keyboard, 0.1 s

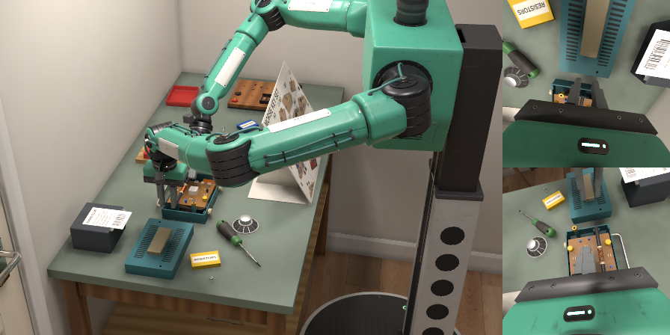R -171 1143 1688, -16 71 -69, -98 0 22, 0. L -229 1144 1554, 0 100 0, -98 0 21, 21. Base. Camera 1245, 0 55 83, 100 0 0

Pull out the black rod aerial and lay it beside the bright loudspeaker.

L> d4 w20
